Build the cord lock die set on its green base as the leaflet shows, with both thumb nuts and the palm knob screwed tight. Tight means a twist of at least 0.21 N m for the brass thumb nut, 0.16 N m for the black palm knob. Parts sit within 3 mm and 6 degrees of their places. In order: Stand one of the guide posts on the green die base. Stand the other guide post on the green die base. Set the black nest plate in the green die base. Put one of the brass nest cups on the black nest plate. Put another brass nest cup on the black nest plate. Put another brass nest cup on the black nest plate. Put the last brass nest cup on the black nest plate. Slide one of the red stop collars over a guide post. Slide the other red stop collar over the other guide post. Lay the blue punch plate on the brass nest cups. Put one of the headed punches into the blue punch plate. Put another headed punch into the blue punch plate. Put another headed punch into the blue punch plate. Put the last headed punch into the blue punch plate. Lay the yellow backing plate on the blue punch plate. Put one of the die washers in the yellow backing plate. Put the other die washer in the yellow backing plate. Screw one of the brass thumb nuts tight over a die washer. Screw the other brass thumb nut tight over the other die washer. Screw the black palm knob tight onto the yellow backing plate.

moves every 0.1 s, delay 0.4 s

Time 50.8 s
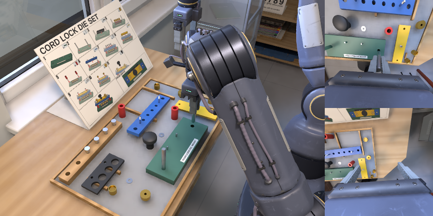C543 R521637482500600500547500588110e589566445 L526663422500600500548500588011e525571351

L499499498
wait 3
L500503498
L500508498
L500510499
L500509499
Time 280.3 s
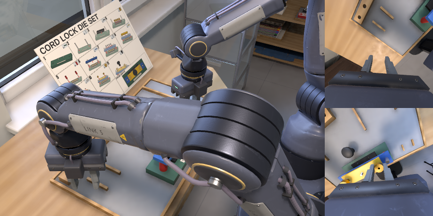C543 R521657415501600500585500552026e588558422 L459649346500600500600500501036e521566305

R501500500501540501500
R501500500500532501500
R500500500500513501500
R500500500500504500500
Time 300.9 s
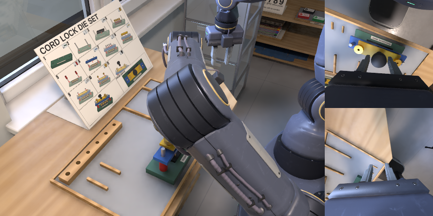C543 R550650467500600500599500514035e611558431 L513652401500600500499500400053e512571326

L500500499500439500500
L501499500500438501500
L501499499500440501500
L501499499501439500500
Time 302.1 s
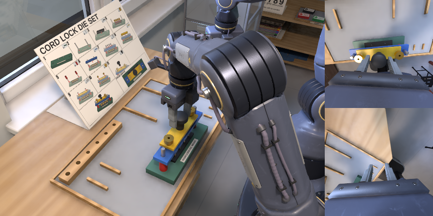C543 R550650467500600500599500514035e611558431 L513652401500600500547500588053e529562331

L500499499500439500500
L500500499500439500500e510498506
L501500499500439500500
L501499499500440500500
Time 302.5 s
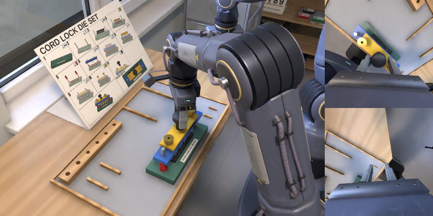C543 R550650467500600500599500514035e611558431 L513652401500600500461500592053e535560333

L500499499500445501500
L500500499500456501500
L501500499500471500495
L501499499500487500500
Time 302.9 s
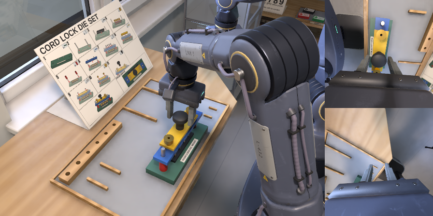C543 R550650467500600500599500514035e611558431 L513652401500600500404500527053e540559336

hold
L500499499500500500495
L500499499500500500495
L500500499500500500495
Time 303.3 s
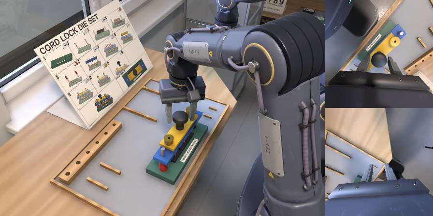C543 R550650467500600500599500514035e611558431 L514652401500600500402500482050e543559338

hold
L500500499501500500495
hold
L501500499500500500504
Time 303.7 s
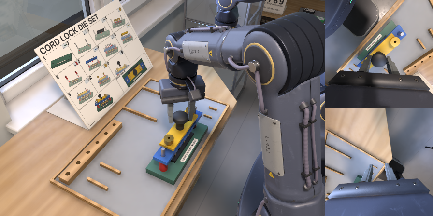C543 R550650467500600500599500514035e611558431 L513652401500600500402500482043e543559338

L501500499500507500500
L501500499500521500500
L500500499500536500500
L500500499500550500500
L500500499500558500500
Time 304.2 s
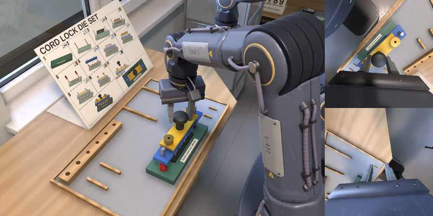C543 R550650467500600500599500514035e611558431 L513652401500600500401500483043e543559337

L500500499500561500500
L500500499500561500500
L500500499500561500500
L500500499501561500500
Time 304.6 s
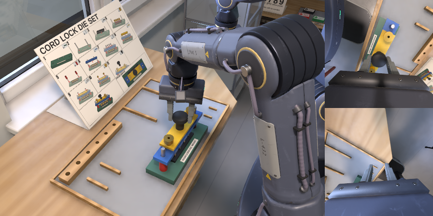C543 R550650467500600500599500514035e611558431 L513652401500600500408500540043e538559335

L500500499501561500500
L500500499501560500500
L500500499501561500500
L500500500501562500500
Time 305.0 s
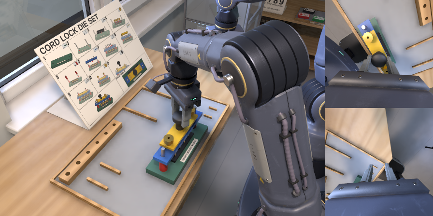C543 R550650467500600500599500514035e611558431 L513652401500600499474501597043e533561333

L501500500501560500500
L501500500500560500500e485507495
L501500500500560500500
L501500500500560500500
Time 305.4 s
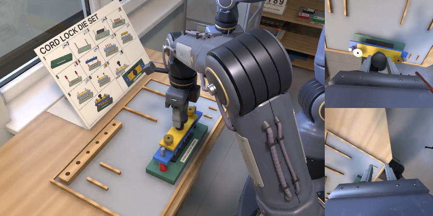C543 R550650467500600500599500514035e611558431 L513652401500600500559500581043e527563331

L501500500500560500500
L501500500500561500500
L501500500500562500500
L501500500501561500500
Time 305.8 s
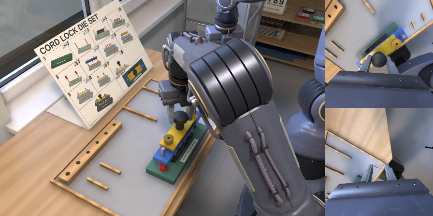C543 R549650467500600500599500514035e611558431 L513652401500600500600500506043e522565329

L501500500501561500500
L501500500500561500500
L501500500500561500500
L501500499500561500500e482513497
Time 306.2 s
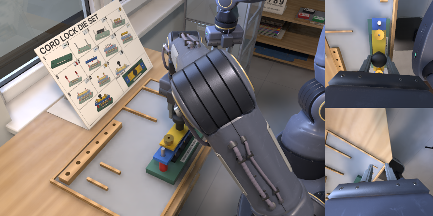C543 R549650467500600500599500514035e611558431 L513652401500600500567500426043e516568327

L501500499500561500500
L501500499500559500500
L501500499500560500500
L501500499500554500500
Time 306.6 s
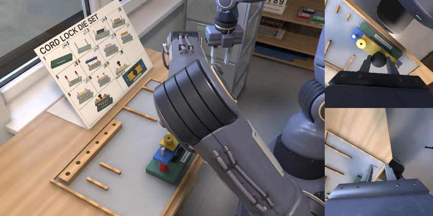C543 R550650467500600500599500514035e611558431 L513652401500600500484500401043e510573326

L501500499500545500500
L500500499500529500500
L500500499500513500500
hold
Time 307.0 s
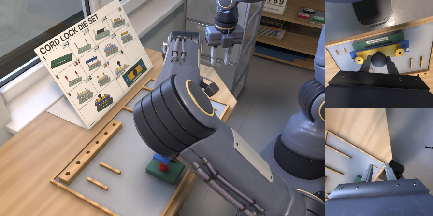C543 R550650467500600500599500514035e611558431 L513652401499600500414500449043e504578325

L500500499500501500500
hold
hold
L501500499500499500514
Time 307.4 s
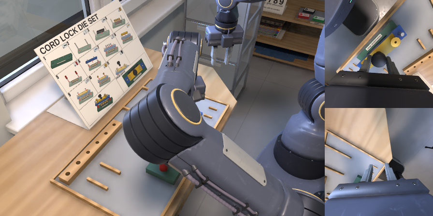C543 R550650467500600500599500514035e611558431 L513652401500600500402500482043e502580325

L501500499500499500510
L501500499500500500500
hold
L500499499
